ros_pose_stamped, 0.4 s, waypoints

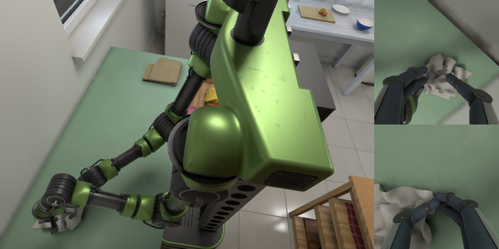R 497 159 155, -2 -1 -100, -99 -12 2, 0, tips 0 -3 140, 12 5 143, -12 4 143. L 526 279 283, 0 -1 -100, 86 52 0, 34, tips 0 26 145, 12 -25 147, -12 -25 146. Base. Camera 127 419 1190, 0 -58 -82, -99 -13 9
right_pose: {position: {x: 0.4969, y: 0.1586, z: 0.1548}, orientation: {x: 0.749, y: -0.662, z: -0.004, w: 0.009}}
right_gripper: {position: 0.0000}
right_thumb: {thumb_x: 0.0000, thumb_y: -0.0033, thumb_z: 0.1403}
right_index: {index_x: 0.0115, index_y: 0.0049, index_z: 0.1430}
right_middle: {middle_x: -0.0115, middle_y: 0.0042, middle_z: 0.1430}
left_pose: {position: {x: 0.5263, y: 0.2792, z: 0.2833}, orientation: {x: 0.492, y: 0.871, z: -0.002, w: 0.002}}
left_gripper: {position: 0.0342}
left_thumb: {thumb_x: 0.0000, thumb_y: 0.0261, thumb_z: 0.1452}
left_index: {index_x: 0.0115, index_y: -0.0253, index_z: 0.1468}
left_middle: {middle_x: -0.0115, middle_y: -0.0251, middle_z: 0.1464}
base: {forward: 0.0000, left: 0.0000, turn_left: 0.000}

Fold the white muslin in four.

right_pose: {position: {x: 0.4874, y: 0.1496, z: 0.1531}, orientation: {x: 0.752, y: -0.659, z: -0.005, w: 0.010}}
right_thumb: {thumb_x: 0.0000, thumb_y: 0.0050, thumb_z: 0.1365}
right_index: {index_x: 0.0115, index_y: -0.0032, index_z: 0.1402}
right_middle: {middle_x: -0.0115, middle_y: -0.0033, middle_z: 0.1403}
left_pose: {position: {x: 0.5239, y: 0.2752, z: 0.2833}, orientation: {x: 0.492, y: 0.871, z: -0.002, w: 0.002}}
left_gripper: {position: 0.0348}
left_thumb: {thumb_x: 0.0000, thumb_y: 0.0264, thumb_z: 0.1452}
left_index: {index_x: 0.0115, index_y: -0.0258, index_z: 0.1469}
left_middle: {middle_x: -0.0115, middle_y: -0.0257, middle_z: 0.1465}
